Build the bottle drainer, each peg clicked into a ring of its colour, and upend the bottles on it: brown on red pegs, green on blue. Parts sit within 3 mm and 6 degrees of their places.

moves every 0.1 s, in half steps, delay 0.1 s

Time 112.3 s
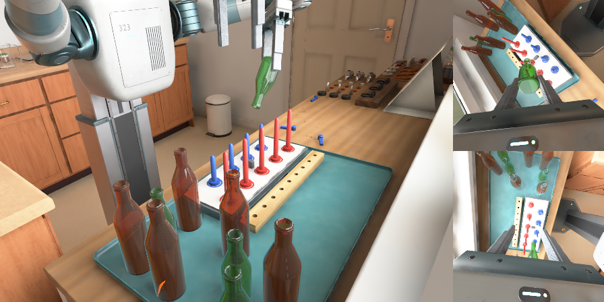C528 R506526416501600500420500560072e435466370 L529554466494591459470537588053e566506570

L489516526537500470500
L489516526537500470500
L487516525537500470500e499448399
L488520523538500473500e492450394
L487522520538500473500
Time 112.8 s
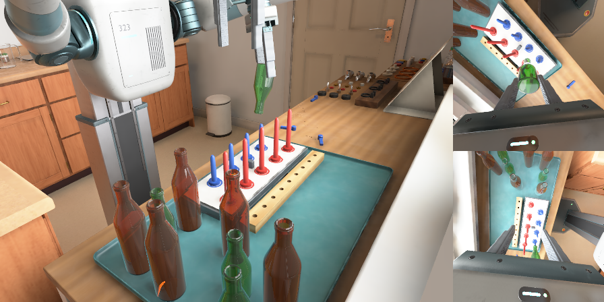C528 R506526416501600500420500560072e435466370 L527558471515598486476517596053e566494549

L488526517535500474500
L489528510529502478500
L489524504520502485500
L493516501510500491500
L495506502504500495500
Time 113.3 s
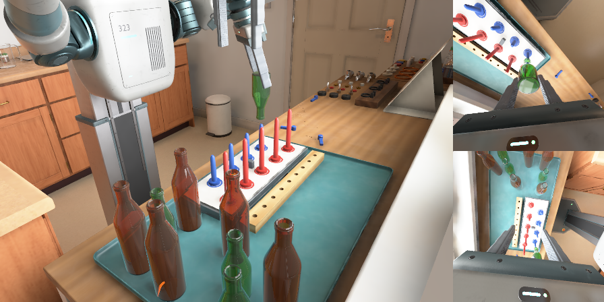C528 R506526416501600500420500560072e435466370 L525564473529595506478501597053e564490529

hold
hold
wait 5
L499496502
R498498504
hold
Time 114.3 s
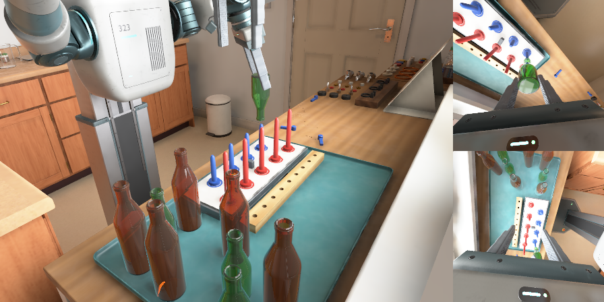C528 R506526416501600500420500560072e434466370 L525564473530595506478500597053e564490529

hold
hold
hold
L497518501
L497544503
L497576503
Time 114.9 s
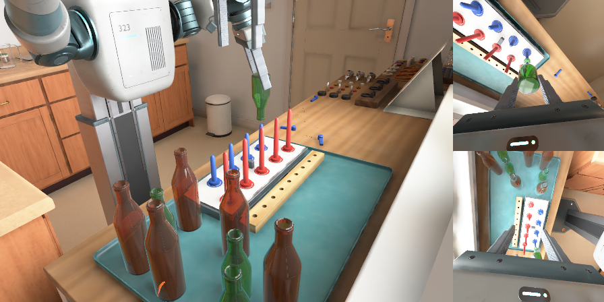C528 R506526416501600500420500560072e435466370 L525565473530595506478500597053e564492528

L497592501
L497590501e513564486
L497576501
L497556501
L497538501
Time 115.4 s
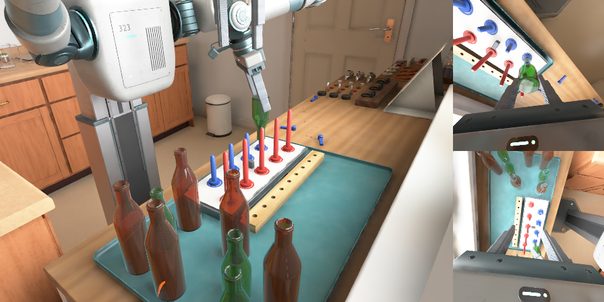C528 R506526416501600500420500560072e435466370 L525584473530595507478500597053e566505525

L497520501
L497508501
hold
R498500499
hold
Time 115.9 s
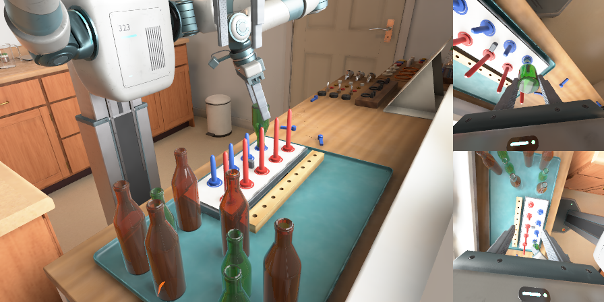C528 R506526416501600500420500560072e435466370 L525587473530595506478501597053e566507524

R498500499500498500478 L499502502499500502519
R496502498500492500500
R493506497500484500500 L499496502
R485512494500474500500 L498464499
R481516489500464500500 L499430497497500503516
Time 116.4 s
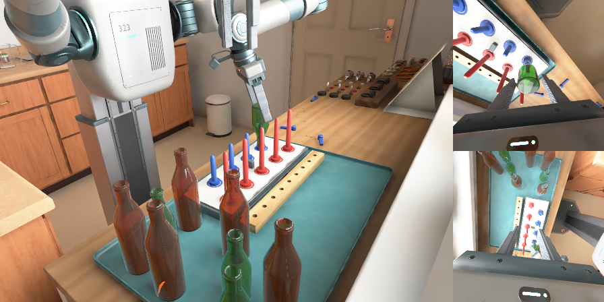C528 R506527415501600500417500556050e434468369 L525587473529595506478501597072e567506525

R478520486500456500500 L503406488484500511500
R478522486500452500500 L508402482473500521500e506460605
R480524487500452500500 L514414478465500526500
R480524487500452500500 L515428476461500529500
R480522487500452500500 L515440476461500529500
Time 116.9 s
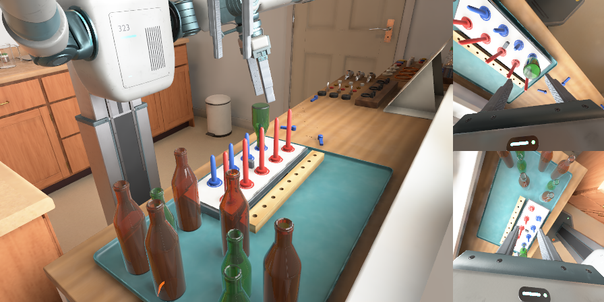C528 R502532412501600501403500526050e432474364 L527569470518598491477513596088e567499545

R479522484500452500500 L514446473461500529500
R476524485500452500500 L514448473461500529500
R477524483500452500500 L514448473461500529500
R477524483500452500500 L514448473460500531500
R479524484500452500500 L513446475460500531500
